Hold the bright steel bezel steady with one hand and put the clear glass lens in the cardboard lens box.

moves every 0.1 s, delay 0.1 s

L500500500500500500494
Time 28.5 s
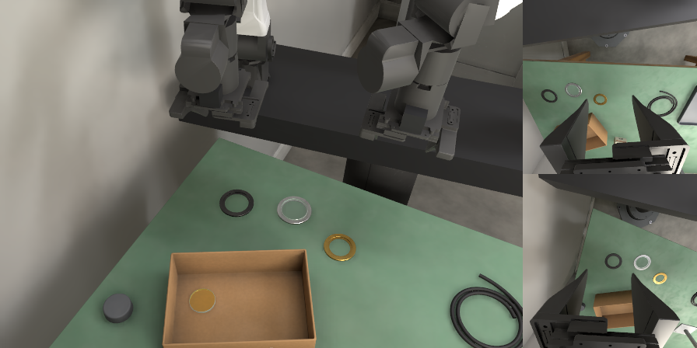C548 R490637408501600500595499470075 L560636391500600499595500468075

R503502496499505500500 L492499499500499505500
R508506490498513500496 L478499497500496513487
R512510484498521500500 L465499494500494521500
R516514478497528501497 L455500493501491528489
R521518475498533501500 L450499492501489533500
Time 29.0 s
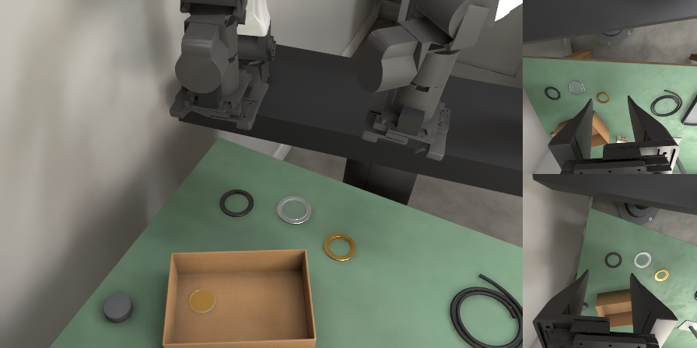C548 R492637407501600498592498460068 L555638391492600499595507470049

R524521473499535500500 L448497490502488536489
R526523473499537500500 L448496489502487538500
R527523473500538500495 L449496489503487538489
R528524473500539500500 L451496489503486539500
R528524474501539500497 L452495489504486539489
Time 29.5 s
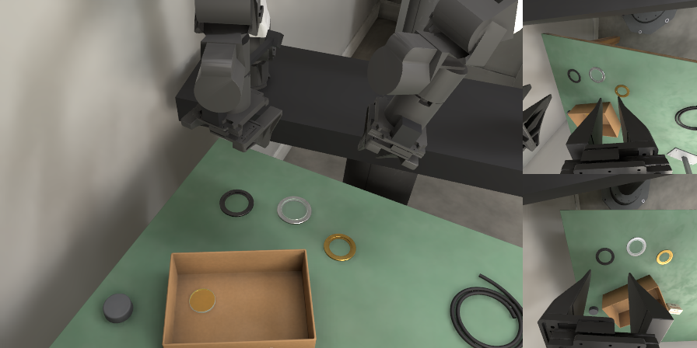C548 R500642399501600496574497432063 L544641389463593499591537482027

R529525474501540500500 L453493489504486540500
R530526474501540500500 L454491487503486541491
R532529472500540499500 L454497489504486541500
R535531468499539497496 L456510492504487540495
R535538467497535496500 L463525497505489533500
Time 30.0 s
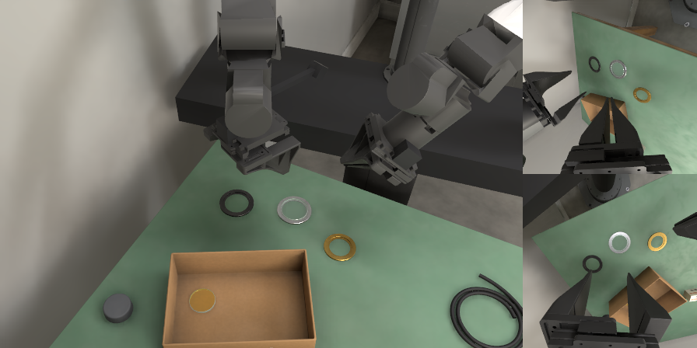C548 R509649391501600497544497410056 L534647388435576496576565497000

R534547468497529496500 L473541500505491523500
R527552481500520497500 L483553503505494510500
R519551500505510499500 L494559505505497499500
R511542511507503499500 L500548505504499494500
R506528513 L500530505
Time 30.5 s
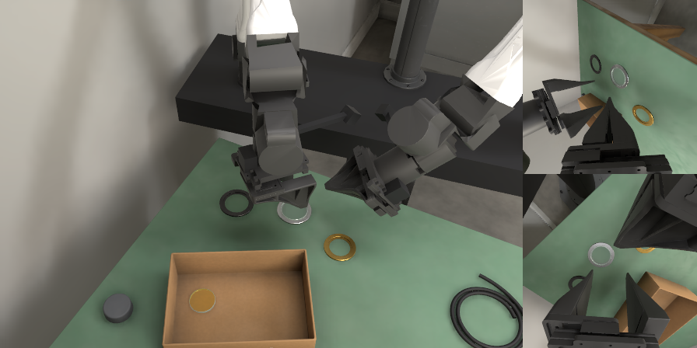C548 R517663387502600498525498403056 L531664388428570495569572506000

L500517504501500497500
hold
L497504502
hold
hold
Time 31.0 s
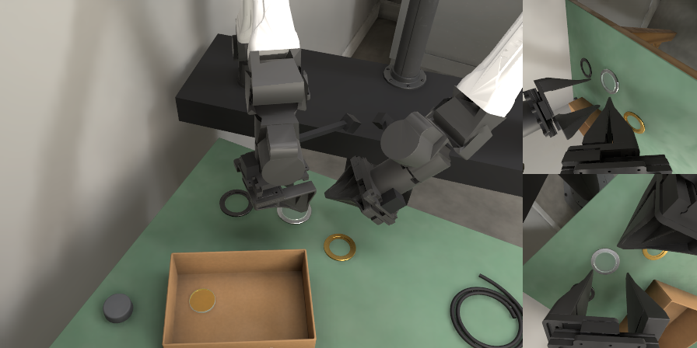C548 R517666388501600500525500403056 L531667389430571496571570507000

R504509501501500499500 L493505500
R504514496499500499500 L486507498499498502500
R504520495498500499500 L481512498
R504526497 L476516499500498502500
R504529501501499499500 L474517499500499502500
R503527505502499499500 L475516500500499501500
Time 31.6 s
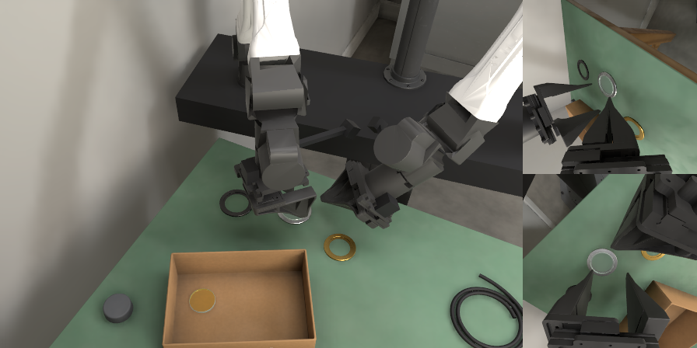C548 R518670387502600499525498403056 L528672390431572497572569508000

R503523508503499499500 L479514500500500501500
R503518509504499499500 L484512501
R503514510
L491506500
R503508506503500499500
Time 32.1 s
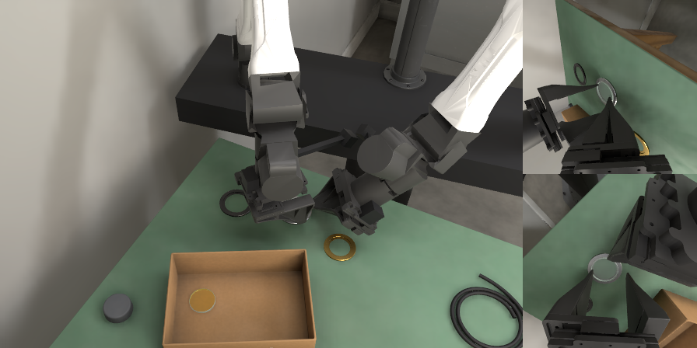C548 R517674388501600501525500403056 L525676390431573498572569508000

L492501499499499501500
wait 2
R503506505 L494502499
R501509509504500500500 L498506501502498499500
R499511513505500501500 L502511502504497498500
R498513514506500501500 L504514502504497497500
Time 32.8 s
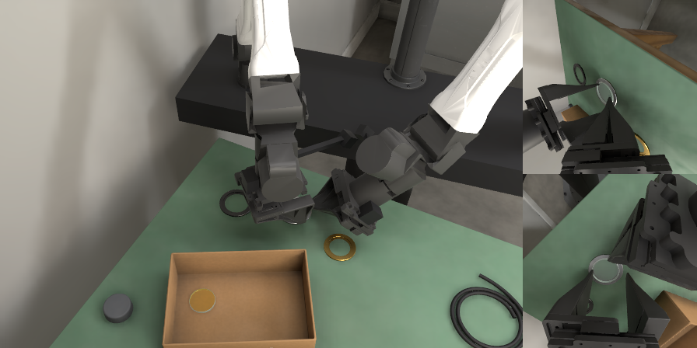C548 R517674389501600501525501403056 L525676390431572498572569508000

R498514515507500501500 L505516502504498496500
R498514513 L507518502503498496500
R498512510 L509520503503499495500
R498511509 L512522504503499493500
R498511509504500501497 L516526505503499491500
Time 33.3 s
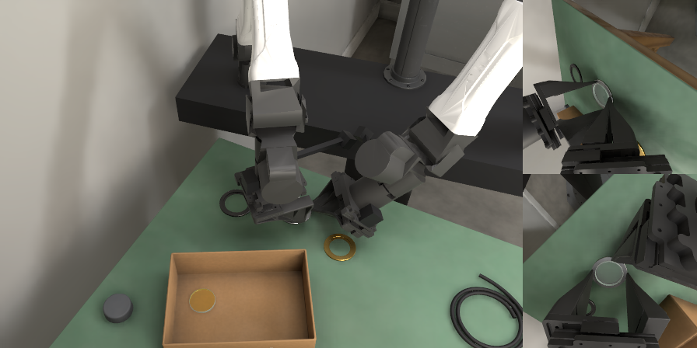C548 R517676390501600504525503403056 L525678390432574498573567510000

L518528506503498490500
R498511509504500501497 L520530506503498489500
L520530506
R498511510505500502497 L520530506
hold
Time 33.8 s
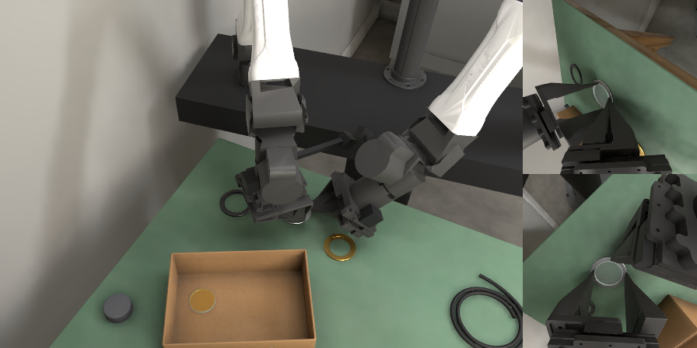C548 R517676390501600504525503403049 L525678390433574498573567510000

R498511509504500501497
hold
R498511509504500501497
R498509507 L521530506503499489500
R499499501500500501500
R501489494496500500500
R501484491494500500500
R501478491
R498468501498500500500
